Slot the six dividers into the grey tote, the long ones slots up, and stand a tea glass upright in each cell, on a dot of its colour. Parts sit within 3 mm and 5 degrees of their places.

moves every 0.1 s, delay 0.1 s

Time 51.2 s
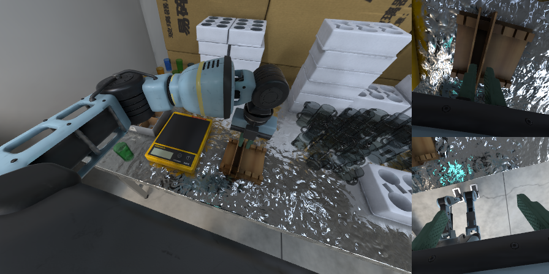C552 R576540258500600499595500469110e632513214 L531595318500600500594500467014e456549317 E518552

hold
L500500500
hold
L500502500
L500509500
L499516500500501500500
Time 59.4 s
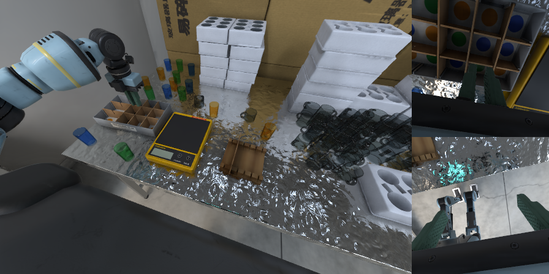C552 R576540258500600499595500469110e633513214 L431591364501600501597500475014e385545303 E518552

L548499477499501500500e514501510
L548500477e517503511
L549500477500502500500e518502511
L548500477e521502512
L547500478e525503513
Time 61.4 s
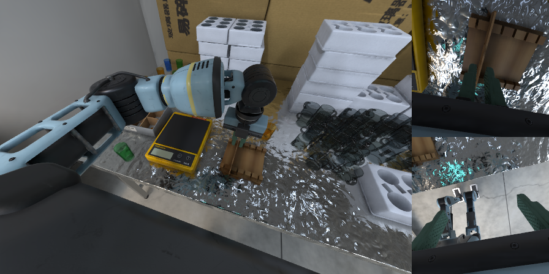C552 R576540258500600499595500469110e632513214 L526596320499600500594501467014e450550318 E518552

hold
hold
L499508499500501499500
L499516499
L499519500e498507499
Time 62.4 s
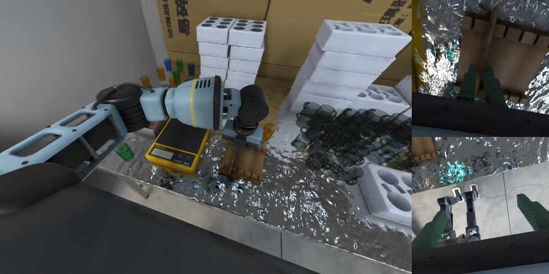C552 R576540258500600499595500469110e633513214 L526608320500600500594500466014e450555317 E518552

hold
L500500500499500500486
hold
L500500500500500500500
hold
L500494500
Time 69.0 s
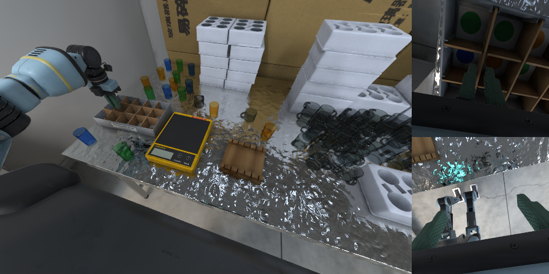C552 R576540258500600499595500469110e633513214 L394601378501600501597499477014e384548302 E518552

L532471487500500500540e494489496
L540481483500500500540e496493498
L545490481500500500530e499498500
L546495481e502500502
L547498481499500500500e506501505
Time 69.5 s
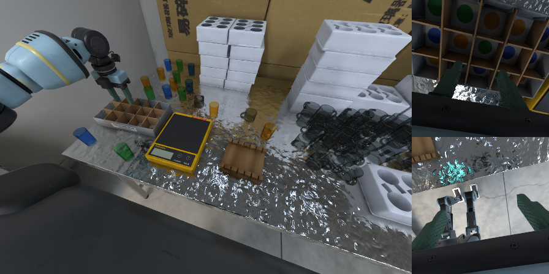C552 R576540258500600499595500469110e633513214 L416591369501600502597500477058e382545301 E518552

L547499480e508502506
L547500480e510503507
L547500481e513503509
L547500481e516503511
L546500481500501500500e518501512
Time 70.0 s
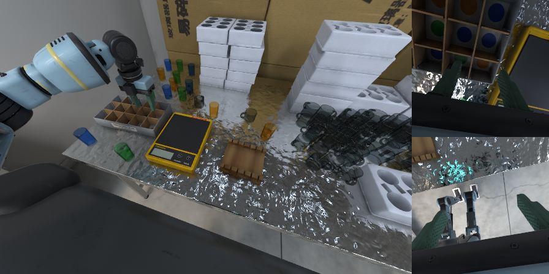C552 R576540258500600499595500469110e633513214 L442591359501600501597500477058e389546305 E518552

L547500481
L547500481
L546500481
L545500482
L540500484e525499511
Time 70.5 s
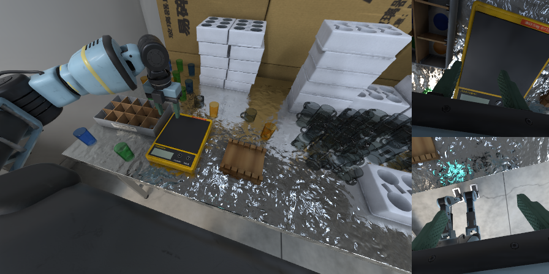C552 R576540258500600499595500469110e633513214 L468591349500600500597500476058e402548313 E518552

L532500486
L523499490
L513500495
L506500498
hold
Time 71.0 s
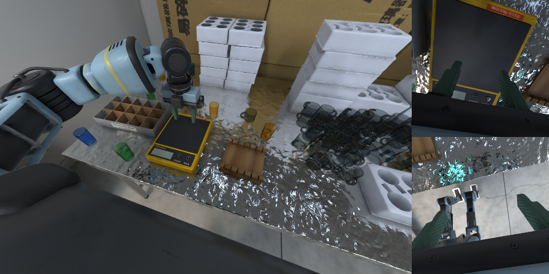C552 R576540258500600499595500469110e633513214 L479590344500600500597500476058e410547316 E518552

L500500500
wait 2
B502501506
B505503516
B508504527
B511506537
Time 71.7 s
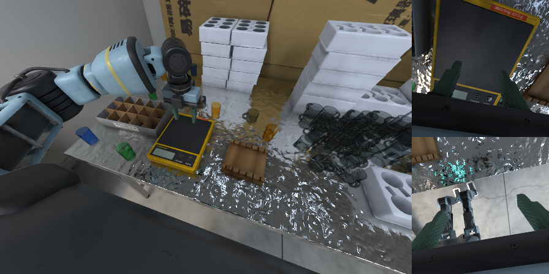C552 R576540258500600499595500469110e632513217 L479590344500600500597500476058e408547315 E518552

B513508546
B516509555
B518510562
B520511569
B521512573
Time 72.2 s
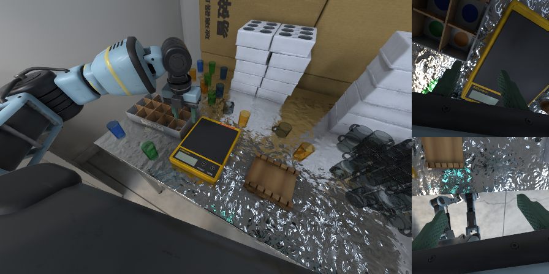C552 R576540258500600499595500469110e632513220 L479590344500600500597500476058e406547315 E518552

B521513575
B522514577
B522513576
B521513574
B520512572
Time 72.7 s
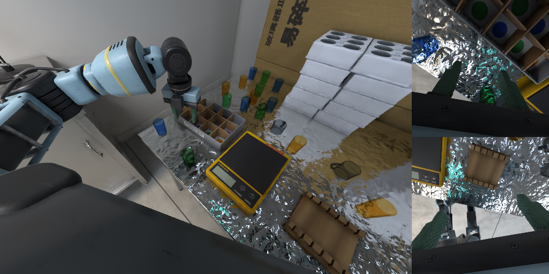C552 R576540258500600499595500469110e632513219 L479591344501600500597499476058e406547314 E518552

B519511567
B517510560
B515509551
B512507544
B510505534
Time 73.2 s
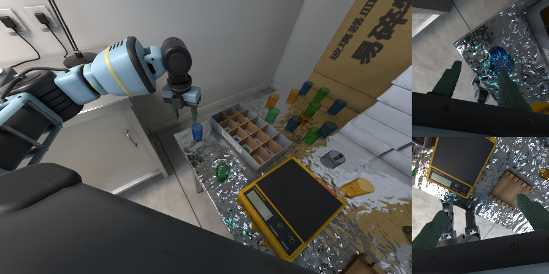C552 R576540258500600499595500469110e632513217 L479591344501600500597499476058e408547315 E518552

B507503523
B503502512
hold
hold
hold
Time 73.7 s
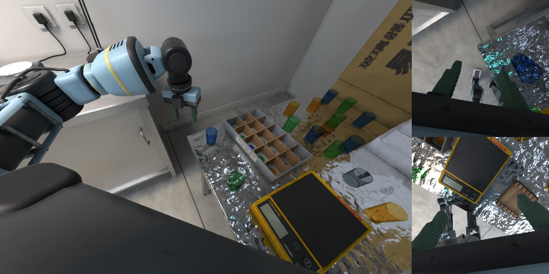C552 R576540258500600499595500469110e633513214 L480590344501600500597499476058e410547316 E518552

hold
hold
hold
hold
E492500
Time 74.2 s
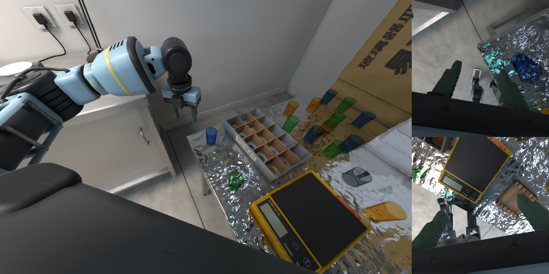C552 R576540258500600499595500469110e633513214 L479590344501600500597500476058e410547316 E518552

E469500
E436500
E405500
E384500
E381500
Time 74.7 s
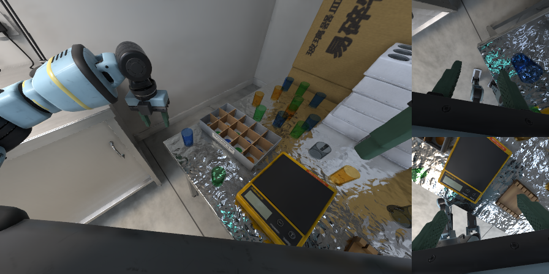C552 R565540279500600499600500498110e632513253 L448590334500600500600500505058e389547286 E501552

E394500
E424500
hold
hold
hold
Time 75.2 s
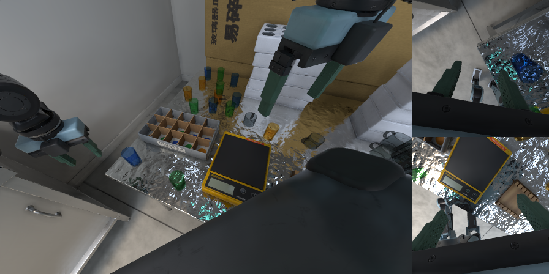C552 R537540303501600499590500543110e609513310 L408590300500600501587500549058e377547231 E475552

hold
hold
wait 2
L507500504
L516500508
L525501512500501500500
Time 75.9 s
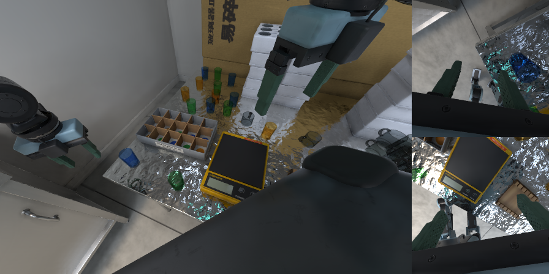C552 R537540303501600499590500543110e608513310 L411590301500600500587499550058e378547233 E474552

L531501515
L534502516500501500500
L534503516500502500500
L530505514
L523507512e515500517
